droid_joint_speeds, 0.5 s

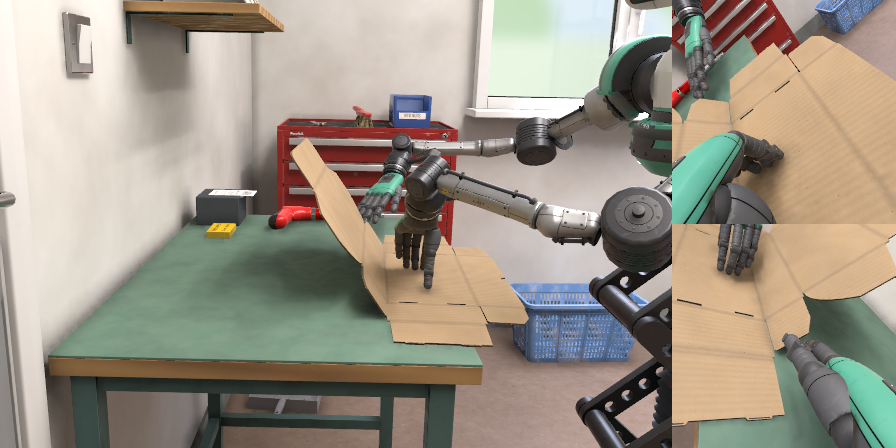R joints 51 44 -31 55 95 -78 -66, 566 -337 798, -10 17 -98, 53 85 10, 30, tips 56 104 74, 26 143 97, 4 154 102, -18 145 97, -40 123 85. L joints 49 21 -43 81 70 -78 -53, 516 29 797, 0 1 -100, -4 100 1, 96, tips 15 12 123, 21 -106 124, 5 -106 124, -12 -107 121, -28 -104 102. Torso joints 234. Base. Camera 624 1189 1152, 5 -97 -22, -100 -6 2

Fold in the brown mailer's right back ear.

[0.25, -0.31, -0.10, -0.37, -0.14, 0.03, -0.01, 0.69, 0.000, 0.000, 0.000, 0.000, 0.000, 0.000, 0.000, 0.000, 0.000, 0.000, 0.000, 0.000, 0.000, 0.000, 0.000, 0.00, -0.02, -0.01, -0.05, -0.01, 0.02, -0.04, 0.00, 0.000, 0.000, 0.000, 0.000, 0.000, 0.000, -0.001, 0.000, 0.002, 0.000, 0.000, 0.000, 0.000, 0.000, 0.000, -0.001, 0.000, 0.000, 0.002]
